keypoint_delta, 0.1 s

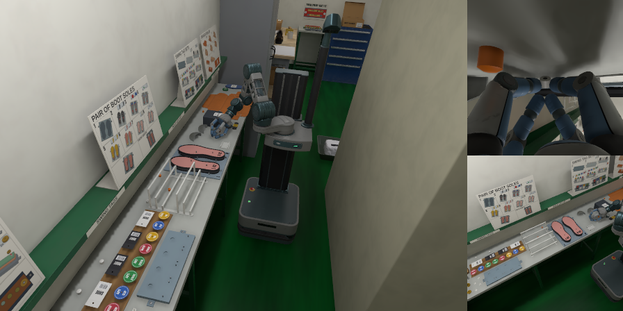R -76 974 1666, -54 55 -63, 28 -59 -76, 13, tips 0 -20 157, 22 0 158, 0 12 155, -14 0 155. Base. Camera 1855, 3 56 83, 100 -5 0

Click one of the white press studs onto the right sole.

R502503503504492490496508510t500504499i493500497m500501500r499500500 B500500500
